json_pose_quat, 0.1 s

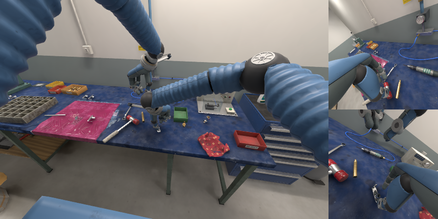R 705 147 66, -1 -1 -100, 97 -26 0, 24, tips 26 40 198, 28 110 200, 11 70 120, -18 64 107. L 795 270 260, 0 0 -100, -42 -91 0, 34, tips 26 -45 198, 42 -105 200, 11 -105 199, -18 -65 106. Camera 110 16 640, 79 13 -59, 16 -99 0
{"right": {"position": [0.705, 0.147, 0.066], "rotation": [0.000, 0.792, 0.610, -0.004], "gripper": 0.024, "thumb": [0.026, 0.040, 0.198], "index": [0.028, 0.110, 0.200], "middle": [0.011, 0.070, 0.120], "ring": [-0.018, 0.064, 0.107]}, "left": {"position": [0.795, 0.270, 0.260], "rotation": [0.000, 0.976, -0.218, -0.002], "gripper": 0.034, "thumb": [0.026, -0.045, 0.198], "index": [0.042, -0.105, 0.200], "middle": [0.011, -0.105, 0.199], "ring": [-0.018, -0.065, 0.106]}}

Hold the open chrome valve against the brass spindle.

{"right": {"position": [0.715, 0.120, 0.103], "rotation": [-0.023, 0.785, 0.619, 0.016], "index": [0.028, 0.109, 0.200]}, "left": {"gripper": 0.035, "thumb": [0.026, -0.044, 0.198], "ring": [-0.018, -0.065, 0.107]}}
